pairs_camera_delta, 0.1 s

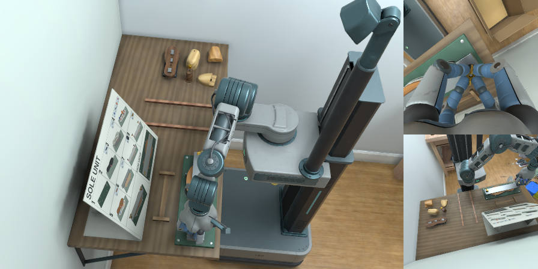R -17 302 1352, -7 58 81, -99 7 -14, 12, tips 0 -15 156, 16 0 156, 0 16 156, -16 0 156. Base. Camera 1357, 7 -58 -81

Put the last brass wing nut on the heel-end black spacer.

position x=+0 y=+1 z=+1 rotation rx=-0.8 ry=+6.6 rz=+9.2 grip=-12 thumb thumb_x=+0 thumb_y=+8 thumb_z=-4 index index_x=-16 index_y=-3 index_z=-8 middle middle_x=+0 middle_y=-16 middle_z=-9 ring ring_x=+15 ring_y=-3 ring_z=-8 | base forward=+0 left=+0 turn_left=+0.0
